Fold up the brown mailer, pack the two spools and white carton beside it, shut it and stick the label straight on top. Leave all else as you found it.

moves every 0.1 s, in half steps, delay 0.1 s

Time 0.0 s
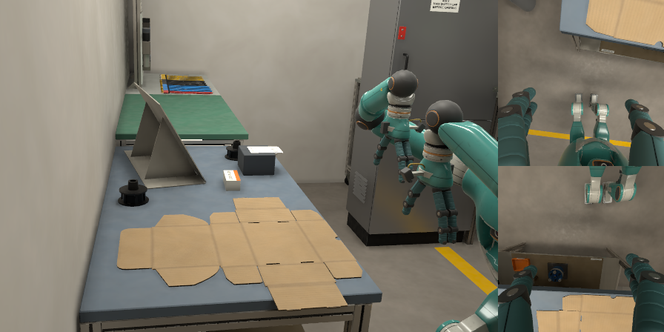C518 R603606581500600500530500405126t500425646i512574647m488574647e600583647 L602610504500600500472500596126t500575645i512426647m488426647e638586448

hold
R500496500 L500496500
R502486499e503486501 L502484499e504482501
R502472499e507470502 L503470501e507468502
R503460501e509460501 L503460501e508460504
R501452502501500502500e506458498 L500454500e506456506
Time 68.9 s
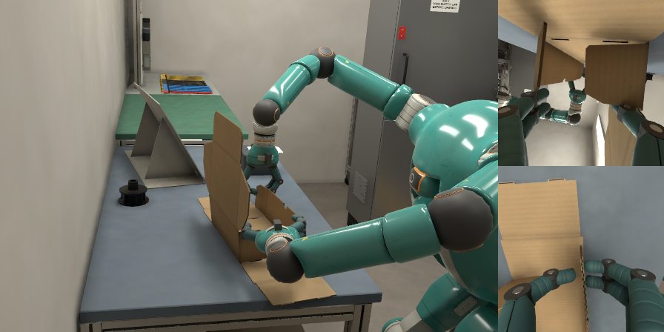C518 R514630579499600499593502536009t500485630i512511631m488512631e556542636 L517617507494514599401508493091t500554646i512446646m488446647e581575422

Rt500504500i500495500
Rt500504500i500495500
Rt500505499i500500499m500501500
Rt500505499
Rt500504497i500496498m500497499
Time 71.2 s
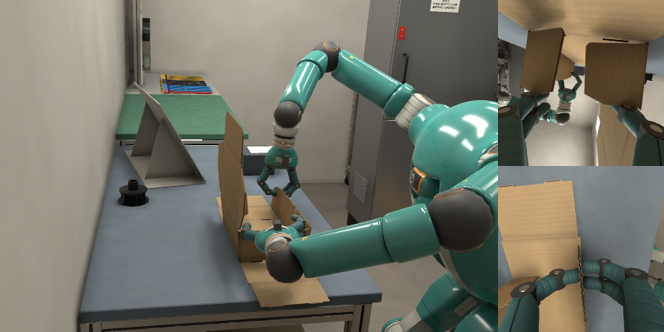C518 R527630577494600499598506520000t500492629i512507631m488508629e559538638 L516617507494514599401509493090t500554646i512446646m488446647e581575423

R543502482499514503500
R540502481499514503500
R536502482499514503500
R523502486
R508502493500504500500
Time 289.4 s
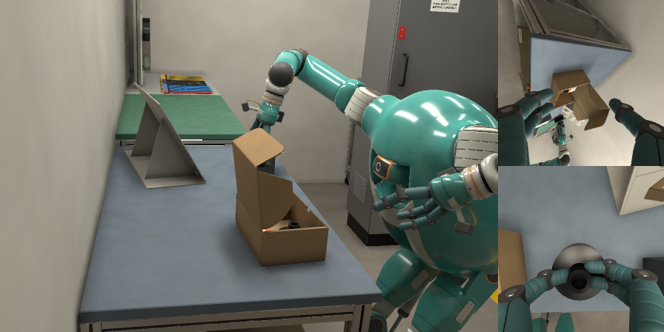C518 R510606606473596494478500598019t500478630i512512630m488517630e541546683 L572593472428556540432450447082t500551646i512452647m488451647e689563460

R528500397499486503500
R530500396497486505500
R533500399497488505500
R535498401497490505500e465474396
R535500399497490505500e474474391
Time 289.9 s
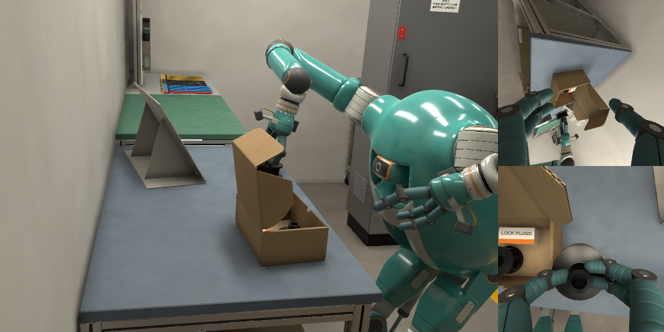C518 R518605577471595490465500594019t500478630i512512630m488517630e525539657 L572593472428556540432450447082t500551646i512452647m488451647e689563460

R535502399497490505500e481480388
R535506399e486490385
R530504404499498498500e495494392
R519504441
hold
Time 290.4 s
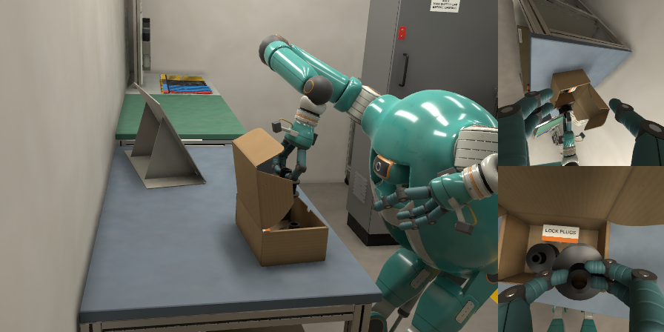C518 R528607549470595487459500591020t500478630i512512630m488517630e519534626 L572593472428556540432450447082t500551646i512452647m488451647e689562460

R501498502
hold
R500504500
R497526499503500495500
R496550499506500487500t500509497m500489493
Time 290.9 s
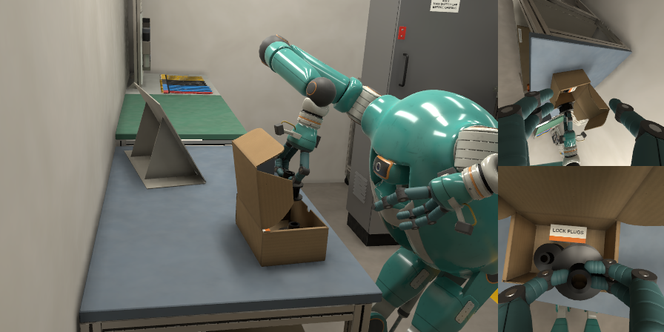C518 R529607547471595486459500591020t500478630i512512630m488517630e519534623 L573593472428556540432450447082t500551646i512452647m488451647e689563460

R494562500506500486500
R496562499505500488500
R496562499505500490500
R496558499505500490500e489532487
R498548501e493524490
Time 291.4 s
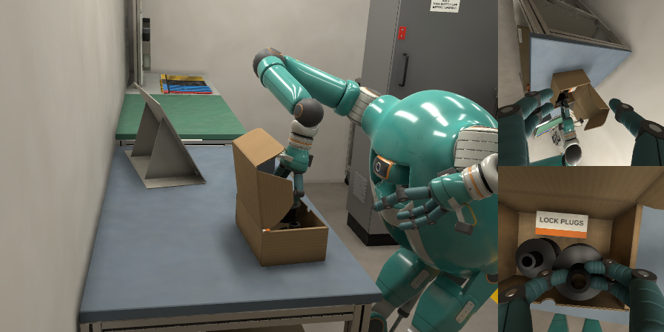C518 R528623547482598492459500591020t500477630i512512630m488516629e515545620 L573593472428556540432450447082t500551646i512452647m488451647e689563460

R500534500t500507498i500495498m500491495e496514493
R500522500t500502499i500498499m500497498
R500514500t500499500i500501500m500501500
R501506497t500498499i500502500m500502500
R501502497t500497499i500504500m500504500
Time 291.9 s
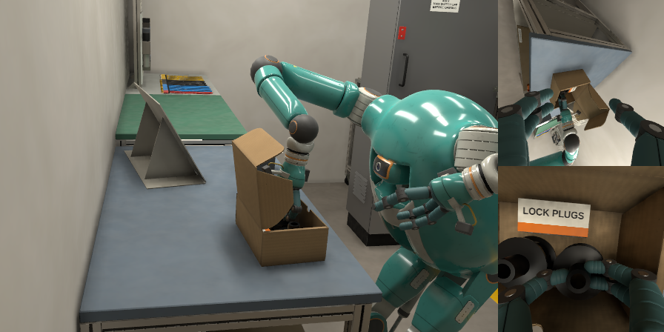C518 R528631547484598493459500591021t500477631i512512630m488516629e514549618 L573593472428556540432450447082t500551646i512452647m488451647e689563460

R499500498t500496500i500505500m500504500
Rt500497500i500511500m500506501
Rt500500499i500508501m500507501
Rt500502499m500507501
hold
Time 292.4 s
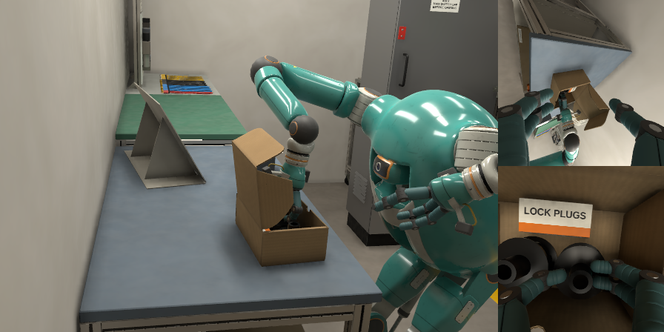C518 R528632546484598493459500591032t500473630i512522630m488522630e514549618 L573593472428556540432450447082t500551646i512452647m488451647e689563460

Rm500504501
R500498500i500501500 Lt500498500i500501500m500501500
R503468501499500503500 L484500497495508497500t500496500i500502500m500503500
R503428503496500508500t500498500i500503500m500503500 L464498493490518495500t500499500i500501500m500501500
R503410516494500513500m500499500 L453498492487524494500t500497500i500503500m500503500
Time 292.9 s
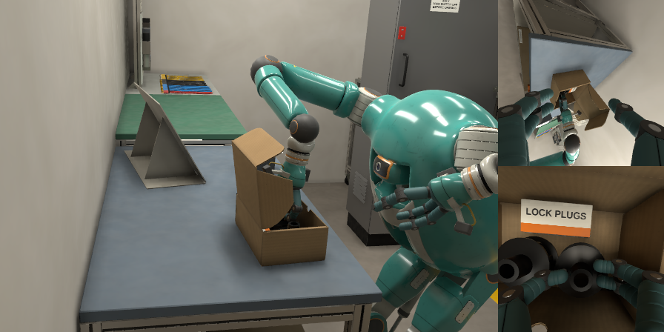C518 R528629546483598493459500591034t500475629i512524631m488528631e514547618 L571593472429557541430450449080t500549646i512452647m488452647e687562458

R502414531491502518500 L449498491485526492500t500501500i500501500m500499500
R496430554493504517500t500496500i500504499m500500499e521454565 L449498493485526492500t500500499i500501500m500499500
R485444572495506512500t500498500i500502499m500500499e521466586 L449498493485526492500t500501500i500499500m500499500
R478462583496508499500t500493503i500509505m500509505e520490607 L449498491486526494500
R472478589494510487500t500490510i500512515m500513515e521514624 L449498493487526494500
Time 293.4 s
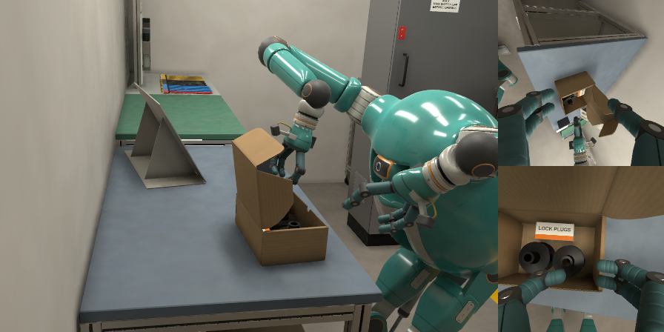C518 R527609555470595487461500592039t500471629i512527630m488528631e520535634 L560592470443566548418450472078t500548645i512454647m488453647e666556444

R468488590492510482500t500486516m500511514e529526629 L449498493487526492500
R468490590489510480500e541528623 L449498493485526492500
R463488587491510480500t500494507i500505504m500504504 L449498493486526494500
R455486582491512480500 L449498491486524494500
R438484564491512480500 L449500491485524492500
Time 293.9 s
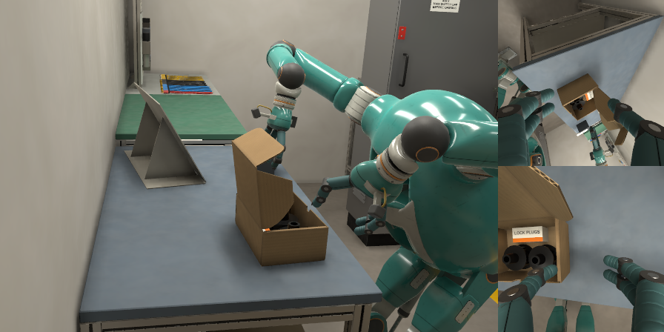C518 R519604579481596482471512595067t500457645i512540645m488541645e529541668 L546592468460576551412453501078t500549646i512453647m488453647e642551438

R421480542492510482500t500499499 L449500493485526492500
R409480518492510482500 L449500493485526492500
R405480499492512482500 L449500491486526494500
R405480486492512482500e467496456 L449498491486526494500e418486520
R406480482492510482500 L449498493485524492500
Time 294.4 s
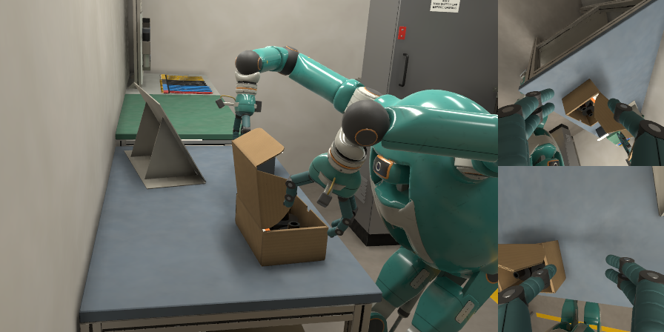C518 R496598591498597474486525596072t500455646i512544646m488544647e532546673 L531592466479586547413462531078t500549646i512453647m488453647e618549439

R406478482491510484500 L450498495485524492500
R407480484491512484500 L449500493486526494500
R435486487494510489500 L465500494490518495500
R473494494497504497500
L500498500498502501500
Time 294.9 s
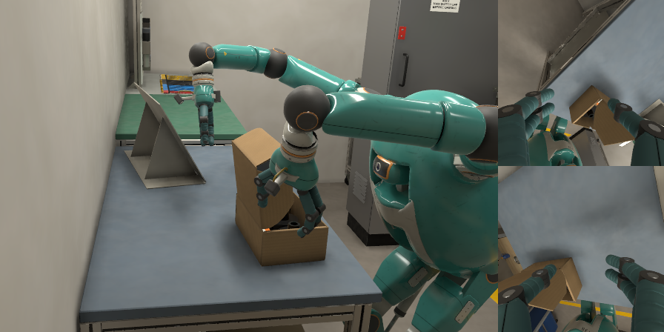C518 R473594586512594467499534594072t500455645i512544646m488544647e521547658 L519591465495592539420473554078t500549646i512453647m488453647e596547447

hold
hold
B496504496
B487511488
B477519480
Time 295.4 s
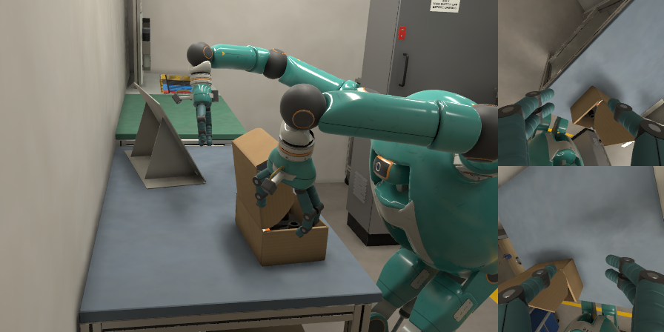C518 R473593587511593466500534594072t500455645i512544646m488544647e522547658 L519591465495592538421473555078t500549646i512453647m488453647e596547447

B471524475
B472524475
B479519481
B490509490
hold
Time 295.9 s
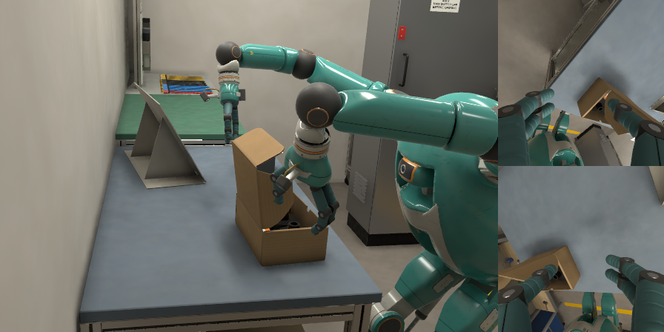C518 R491593593508593465507534594072t500455645i512544646m488544647e545547660 L527591468498592538426473561078t500549646i512453647m488453647e602547444

hold
hold
hold
hold
hold
